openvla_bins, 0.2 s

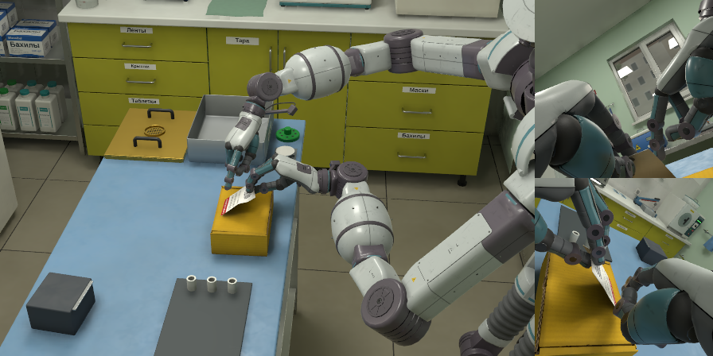R -77 -10 2086, -10 90 42, -56 30 -77, 0, tips 44 96 117, 40 136 149, 7 50 80. L -33 23 1974, -82 44 36, 57 63 53, 0, tips 21 -49 153, 31 -64 155, 6 -68 154. Base. Camera 1247, 0 -84 -55

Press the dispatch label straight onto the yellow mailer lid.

127 147 120 128 128 128 0 128 128 128 128 128 128 128 128 128 131 134 132 125 144 102 0 128 128 128 128 128 128 128 128 128 128 128 128
